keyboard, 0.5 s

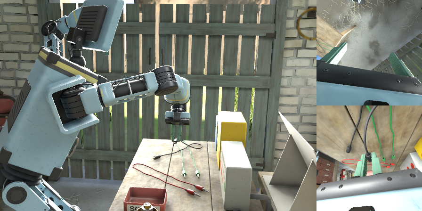R 84 505 1505, -9 84 -53, 99 1 -15, 13. L -287 156 1906, 0 100 0, -40 0 92, 110. Base. Camera 588, 0 23 97, 100 -1 0

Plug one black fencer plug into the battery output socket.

R> d40 r7 w50 q33 x13
